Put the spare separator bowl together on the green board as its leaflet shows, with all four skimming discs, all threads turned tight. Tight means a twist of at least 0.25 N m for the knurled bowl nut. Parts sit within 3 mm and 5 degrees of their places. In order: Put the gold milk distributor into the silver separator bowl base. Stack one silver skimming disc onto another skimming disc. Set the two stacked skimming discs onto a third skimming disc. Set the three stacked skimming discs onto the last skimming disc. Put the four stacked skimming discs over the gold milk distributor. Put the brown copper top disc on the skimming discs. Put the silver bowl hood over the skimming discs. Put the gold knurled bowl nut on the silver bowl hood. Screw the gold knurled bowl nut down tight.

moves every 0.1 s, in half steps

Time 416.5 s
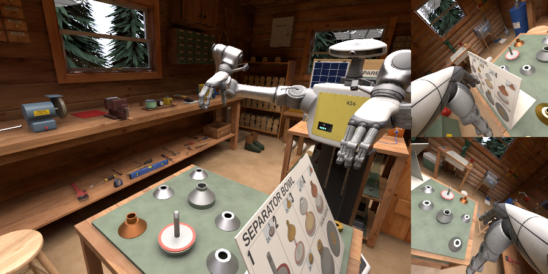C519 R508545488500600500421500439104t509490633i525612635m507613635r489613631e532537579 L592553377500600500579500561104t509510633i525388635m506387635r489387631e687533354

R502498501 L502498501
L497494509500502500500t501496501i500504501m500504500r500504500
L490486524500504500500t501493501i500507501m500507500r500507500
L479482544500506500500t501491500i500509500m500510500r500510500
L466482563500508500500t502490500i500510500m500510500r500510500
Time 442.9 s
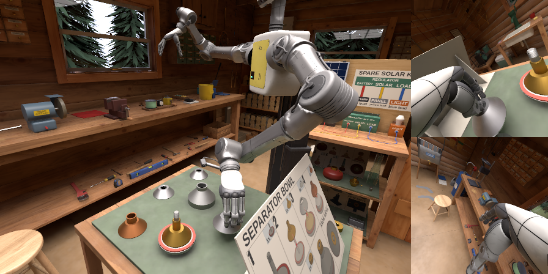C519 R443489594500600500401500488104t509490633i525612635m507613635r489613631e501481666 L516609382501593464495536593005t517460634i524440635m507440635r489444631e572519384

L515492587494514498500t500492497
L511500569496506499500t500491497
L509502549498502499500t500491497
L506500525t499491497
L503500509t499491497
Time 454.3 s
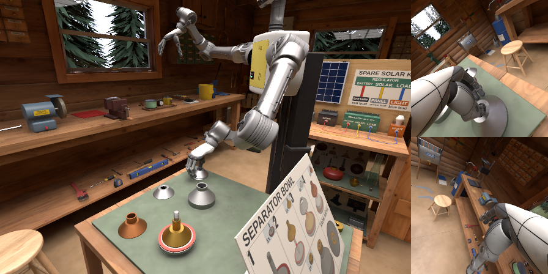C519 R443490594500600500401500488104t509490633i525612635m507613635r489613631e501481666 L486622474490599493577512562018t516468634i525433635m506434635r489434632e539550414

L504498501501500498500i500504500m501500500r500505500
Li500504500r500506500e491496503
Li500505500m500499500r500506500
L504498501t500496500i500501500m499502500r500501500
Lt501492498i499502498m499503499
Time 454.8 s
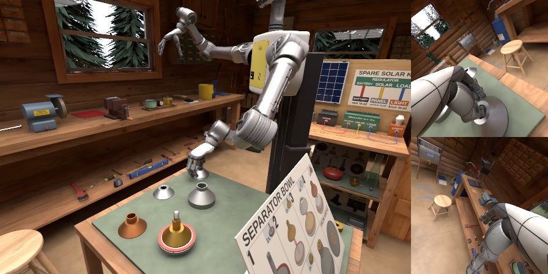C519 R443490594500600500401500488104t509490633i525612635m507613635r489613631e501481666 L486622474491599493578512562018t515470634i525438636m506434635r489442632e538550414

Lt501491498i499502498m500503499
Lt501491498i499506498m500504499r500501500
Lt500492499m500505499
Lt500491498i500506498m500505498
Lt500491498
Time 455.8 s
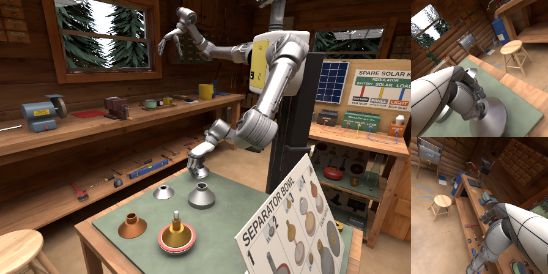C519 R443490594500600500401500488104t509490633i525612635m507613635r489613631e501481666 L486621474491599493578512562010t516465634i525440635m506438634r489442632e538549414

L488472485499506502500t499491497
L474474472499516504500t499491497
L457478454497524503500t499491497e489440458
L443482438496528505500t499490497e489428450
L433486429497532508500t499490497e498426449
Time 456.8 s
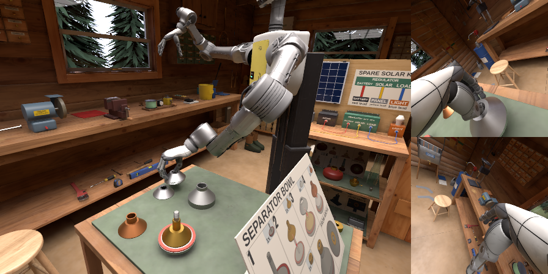C519 R443490594500600500401500488104t509490633i525612635m507613635r489613631e501481666 L457611446477597494595523520010t516466634i524440634m507439634r489443632e538521395

L455490451500524506500t499490497
L474494466501516504500t499490497
L489496484501508503500t498490497
L497496495t498490497
Lt498490497
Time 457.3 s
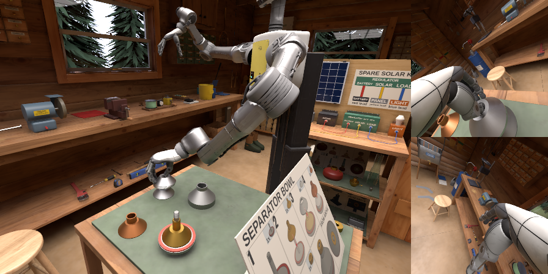C519 R443489594500600500401500488104t509490633i525612635m507613635r489613631e501481666 L450610439474597498596526508010t516466634i524441635m507439634r489443632e540518393

Lt498490497
Lt498490497
Lt498490497
Lt498490497
Lt498490497
L501496503t498490497i500503499
Lt497490497
Lt497490497
Lt497490497
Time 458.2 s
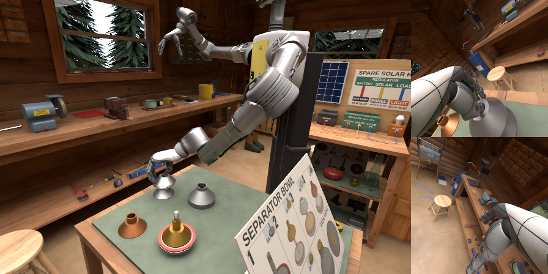C519 R443490594500600500401500488104t509490633i525612635m507613635r489613631e501481666 L450610439474597498596526508010t516466634i525441635m507439634r489443632e540518393

L502506501504502501500t497490497
L502520501511504504500t497490497
L504530499514504503500t497490497
L505534497t497490497e505530510
L503530499t497490497e498524512
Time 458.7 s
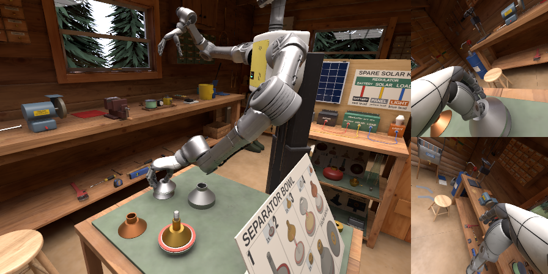C519 R443489594500600500401500488104t509490633i525612635m507613635r489613631e501481666 L450616439473596505596527508010t516466634i525441635m507439634r489443632e543523393

L501522503t497490497e496522511
L500516500t498495499i500501500m500501500e497516509
L499512502t500501500i500501500m500501500e495514509
L500508500i500499500m500499500r500499500e496510507
Le496506505
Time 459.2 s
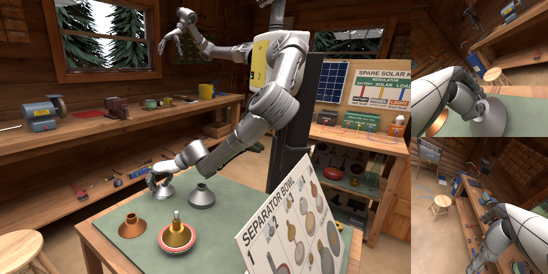C519 R443489594500600500401500488104t509490633i525612635m507613635r489613631e501481666 L449620439472596505596527508013t516468634i525439635m507437635r489442632e543527395

L502504501499500497500t500500499i500499500m500499500r500498500
L500504500497498491500t500501500i500499500m500499500r500498500
L497504501495498484500t499505500i500495500m500495500r500495500
L497504501494500481500t499507500i500488499m500490499r500490500
L496504499494500481500t499507500i500487499m500491500r500490500
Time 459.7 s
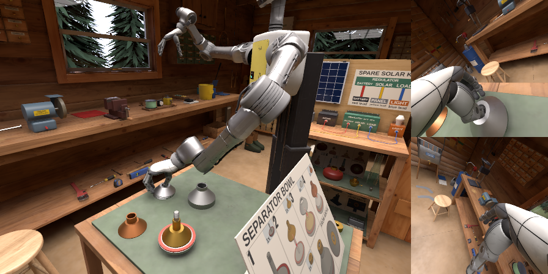C519 R443490594500600500401500488104t509490633i525612635m507613635r489613631e501481666 L449622439484599502598516508027t515473634i525430635m507429634r489434631e537523396

L496502499494498481500t500503500i500493500m500496500r500490500
L498498499496498486500i500499501m500500501
L501496503498500493500t500499501i500502501r500497500
L502498501
Lt500499500
Lt500498500
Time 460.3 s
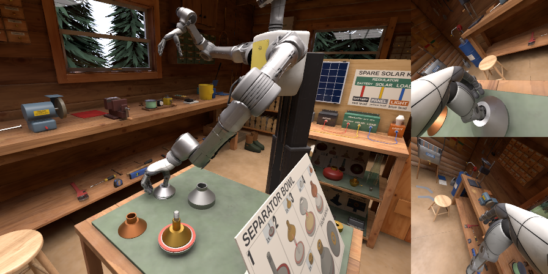C519 R443489594500600500401500488104t509490633i525612635m507613635r489613631e501481666 L448622439492600500599508508030t514474635i525427636m507427635r489427632e531518398

Lt500498500
Lt500498500i500503500m500502500r500502500
Lt501495500i500506500m500505500r500505500
L504498499t500498500i500506500m500505500r500505500
Li500506500m500505500r500506500
L504498501i500506500m500505500r500506500
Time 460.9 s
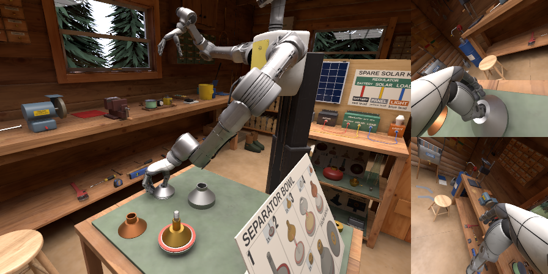C519 R443490594500600500401500488104t509490633i525612635m507613635r489613631e501481666 L448622439492600500599508508021t515471635i525434636m507433636r489433632e531518398

L506500502i499501500m500506500r500506500
Lt500497499i499502499m500501499r500506500
Lt501491498i499504499
L504500499498500499500t501487497i499506498m500501499r500503500
Lt501487497i499508498m500503499
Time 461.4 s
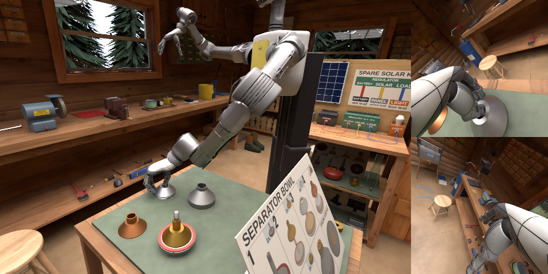C519 R443489594500600500401500488104t509490633i525612635m507613635r489613631e501481666 L449622439492600499599508508017t516468634i525435636m507435635r489441632e531518398

Lt501489497
L502500501500500500500t500491497i499508497m499504498
Lt500491498
Lt500492498
Lt500491498m500503499
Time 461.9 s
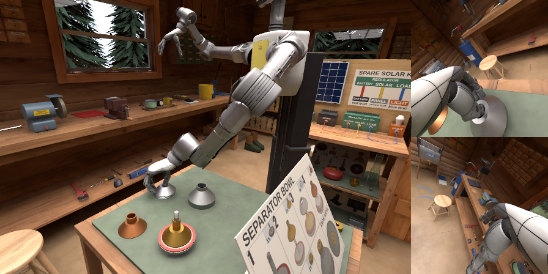C519 R443490594500600500401500488104t509490633i525612635m507613635r489613631e501481666 L449622439492600499599509508015t516467634i525436635m506436634r489441632e531518398

Lt500490498i499507498
L504498501t500490498
L504494501t499490498
L503488499t499491497
L503480499t499491498e492484497
L504470499t499491498i499507498m500503500r500501500e494474494
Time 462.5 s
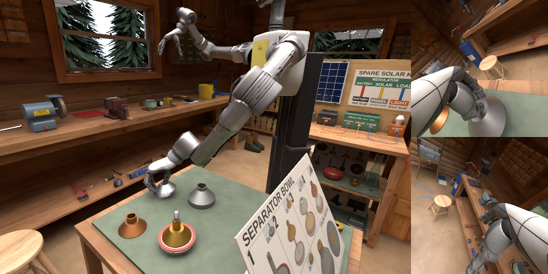C519 R443490594500600500401500488104t509490633i525612635m507613635r489613631e501481666 L449620439492600499599508508012t516466634i525438635m506437634r489441632e531517397

L518460496499506502500t499491497e510466482
L539450492501514504500t499490497e531462470
L566444486501520504500t498490497e556456458
L584442484502524507500t498490497e577456454
L594444483503526509500t498490497e591458455
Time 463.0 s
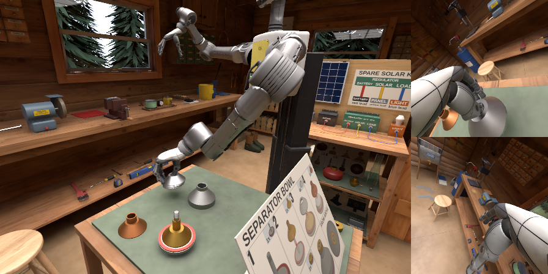C519 R443489594500600500401500488104t509490633i525612635m507613635r489613631e501481666 L461608437487599500599513495012t516466634i524439635m506437635r489442632e543506388

L602450479503524509500t498490497e600460460
L601462475503520509500t498490497e601470469
L594476472502514507500t498490497
L576492475501510503500t497490497
L553500480502508501500t497490497
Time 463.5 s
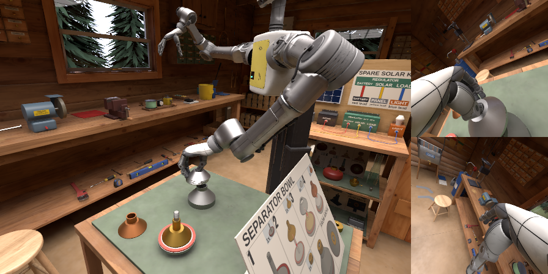C519 R443489594500600500401500488104t509490633i525612635m507613635r489613631e501481666 L485599431480598503596520480012t516466634i524439635m506437635r489442632e568498380

L529502489t497490497
Lt497490497
Lt497490497i500505499
Lt497490497
L502498501502500501500t496490497
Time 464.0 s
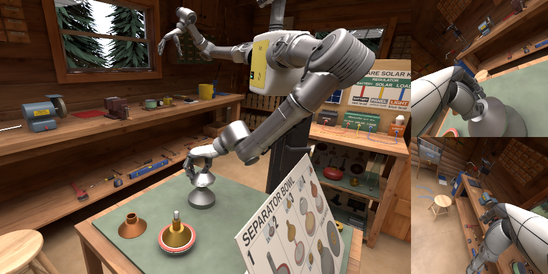C519 R443490594500600500401500488104t509490633i525612635m507613635r489613631e501481666 L489600429480598505595520478012t516466634i525439635m506437635r489442632e571497380

L504510501507502504500t496490497i499504498m500502499
L506526500511502506500t496490497
L509534499508500503500t496490497
L504532499t496490497e500534506
L502524501t496490497e494522504
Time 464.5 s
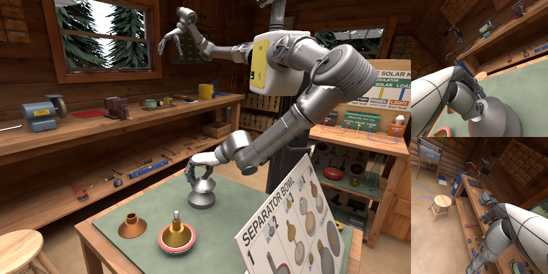C519 R443489594500600500401500488104t509490633i525612635m507613635r489613631e501481666 L489607429477597510595524479012t516466634i525439635m506438635r489442632e575506381

L500520500t497493498i500503499m500501499e497518503
L502514501t499498500i500501500m500501500e497516503
L502508501t500501500i500499500m500499500e495510503
L504504501r500499500e497506501
L504502501t500501500m500499500r500498500e496502501
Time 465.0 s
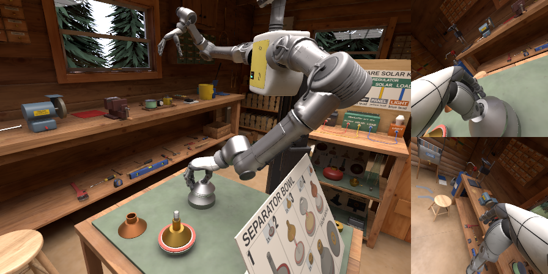C519 R443489594500600500401500488104t509490633i525612635m507613635r489613631e501481666 L489610430477597510595524479014t516467634i525437635m506436635r489442632e575509381

L499500502497500495500i500499500m500499500r500498500
L497500503495500490500t499504500i500497500m500497500r500496500
L496498505494500487500t499507500i500491500m500491500r500492500
L497496503492500487500t499507499i500491500r500490500
L497496503492500487500t499506499i500494500m500495500r500490500
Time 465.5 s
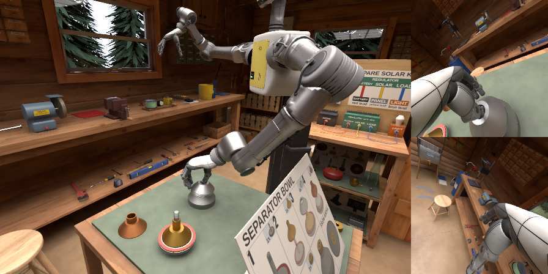C519 R443490594500600500401500488104t509490633i525612635m507613635r489613631e501481666 L488610430486599506596515478028t515473634i525429635m506428635r489433632e568505381

L497498501492498487500t499504500
L500498500494498492500
L502498501497500497500t500501500
Lt500498500
hold
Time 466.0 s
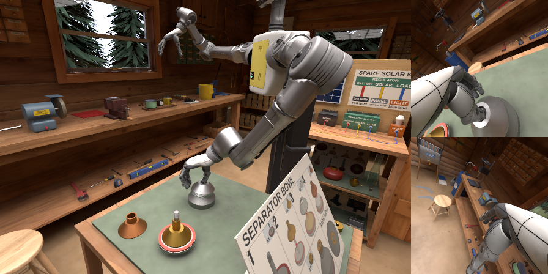C519 R443489594500600500401500488104t509490633i525612635m507613635r489613631e501481666 L488610430493600502597508478032t514475634i525427635m506427635r489427632e562501382

L502496501t500498500
L504492501
L506488500
L506482500
L506474500t500499500
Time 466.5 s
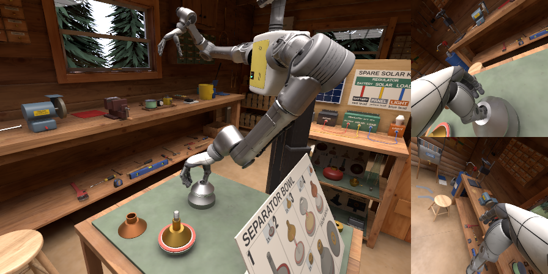C519 R443490594500600500401500488104t509490633i525612635m507613635r489613631e501481666 L489608430492600502597508478030t515474634i525427635m506427635r489427632e563499381

L506468500t500498500
L504464501t500502500i500496500m500496500r500496500
L504466499500502500500t499506500i500493500m500493500r500492500
L506470500500506500500t498509500i500490500m500490500r500490500
L511482499500508500500t498510500i500490500m500490500r500489500
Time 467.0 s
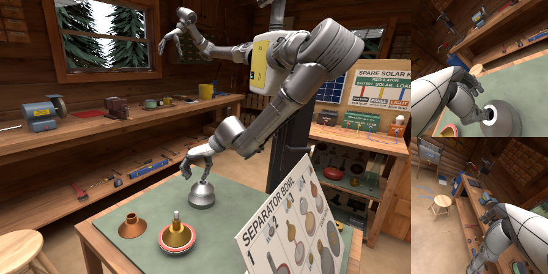C519 R443490594500600500401500488104t509490633i525612635m507613635r489613631e501481666 L490600430492600502597508476042t514478634i525420635m506420635r489419632e565492380

L511492499498508499500t498511500i500489500m500489500r500489500
L511500499499508497500t498511500i500489500m500489500r500489500
L511502499501508498500t498511500i500489500m500489500r500490500
L510504501501508498500t498511500i500490500m500490500r500490500
L508504501499508497500t498511500i500490500m500490500r500490500
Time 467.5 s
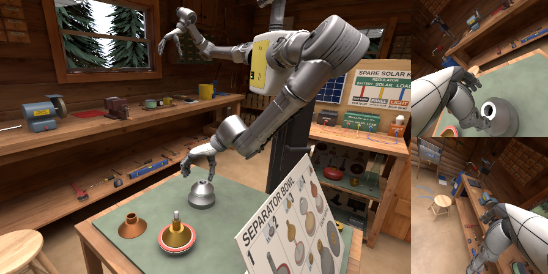C519 R443490594500600500401500488104t509490633i525612635m507613635r489613631e501481666 L492600429494600502595507470074t511494634i525404635m506404635r489403632e567491380

L506504500499508497500t498510500i500490500m500490500r500489500
L506504500500508500500t499508500i499492500m500491500r500491499
L506502500500508500500
L506502500499508497500
L506502500499508497500
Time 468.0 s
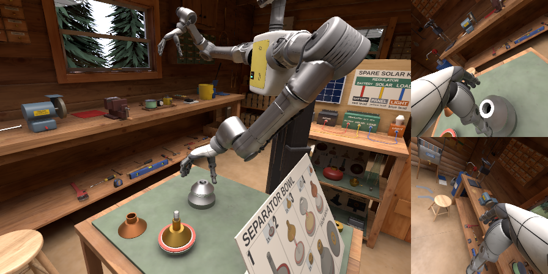C519 R443489594500600500401500488104t509490633i525612635m507613635r489613631e501481666 L493601429496600502592505462101t509508634i524391635m506390635r489390631e567492380

L504502501499508497500
L504502501498508499500
L504500501500508500500
L506502500501508498500
L506502500499508497500
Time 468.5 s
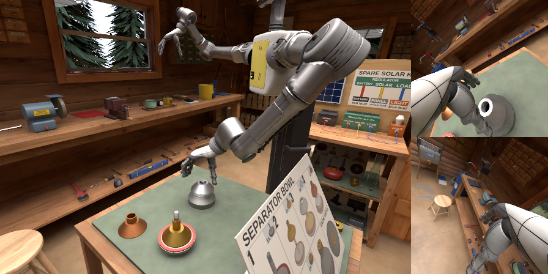C519 R443489594500600500401500488104t509490633i525612635m507613635r489613631e501481666 L494602429497600501589503455101t509507634i524391636m506390635r489389631e568493380

L506502500498508499500
L506502500498506499500
L506502502501504498500
L504502501500504500500
hold
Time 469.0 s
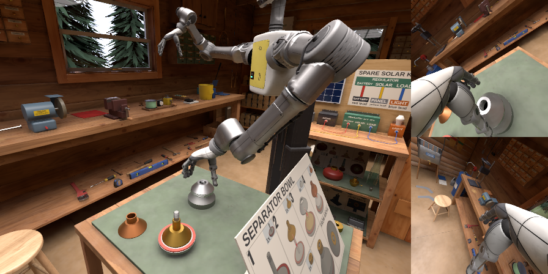C519 R443489594500600500401500488104t509490633i525612635m507613635r489613631e501481666 L495603429498600501587502450101t509507634i524391636m506390635r489389631e568494380

hold
hold
L506514500501500498500
L508530501
L506538500
